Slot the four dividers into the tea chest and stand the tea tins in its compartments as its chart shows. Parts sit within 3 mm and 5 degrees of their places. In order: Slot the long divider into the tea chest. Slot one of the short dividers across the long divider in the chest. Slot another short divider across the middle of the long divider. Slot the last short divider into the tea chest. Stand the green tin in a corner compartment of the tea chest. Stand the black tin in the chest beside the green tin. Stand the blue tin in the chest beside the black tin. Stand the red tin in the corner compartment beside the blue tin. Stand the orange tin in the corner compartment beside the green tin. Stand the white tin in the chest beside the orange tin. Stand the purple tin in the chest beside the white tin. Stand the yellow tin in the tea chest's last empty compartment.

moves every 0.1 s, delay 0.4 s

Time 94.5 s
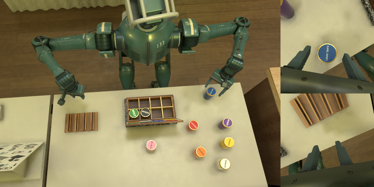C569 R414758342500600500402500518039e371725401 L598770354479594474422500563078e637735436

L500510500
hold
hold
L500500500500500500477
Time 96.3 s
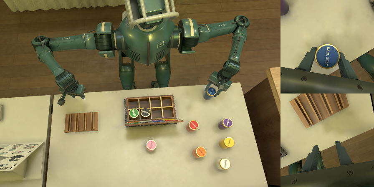C569 R414758342500600500402500518039e371724401 L597778354479594473422500563051e636735438

L455478481
L453480481
L453483481
L452484480e491469439
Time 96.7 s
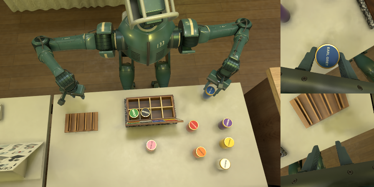C569 R414758342500600500402500518039e371725401 L591770351479594473422500563051e639733431

L452485480e485467441
L452485481e478468444
L452485481500500501500e473473447
L453485481e468474452
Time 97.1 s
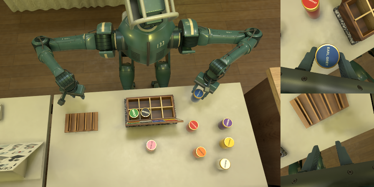C569 R414758342500600500402500518039e371725401 L571761344479594474422500563051e640722405

L452486480e465475456
L452487480e461478459
L452491481e459483463
L454496482e460488468
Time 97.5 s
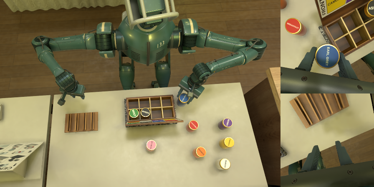C569 R414758342500600500402500518039e371725401 L549754335479594474422500563051e630708379

L468506487
L484514493
L495512497
L499506499
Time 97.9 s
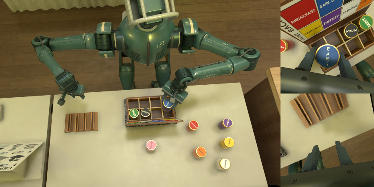C569 R414758342500600500402500518039e371724401 L528749327479594474422499563051e612698361

L500503500
hold
hold
hold
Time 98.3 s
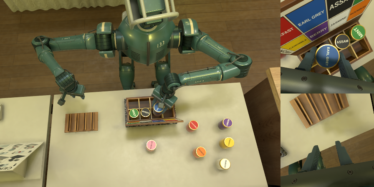C569 R414758342500600500402500518039e371724401 L518753324478594474422499563051e604698354

L500508501
L500517502
L500522501500500499500
L500523500
